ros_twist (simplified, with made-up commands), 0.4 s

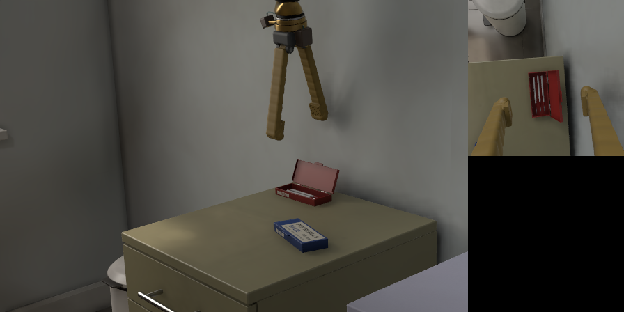R 961 308 172, 3 14 -99, 66 74 13, 122. Camera 1046 -1407 555, -13 96 -25, 99 12 -5

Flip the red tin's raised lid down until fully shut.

twist: {linear: {x: 0.029, y: -0.021, z: -0.085}, angular: {x: 0.01, y: 0.01, z: -0.13}}
gripper: {position: 0.122}
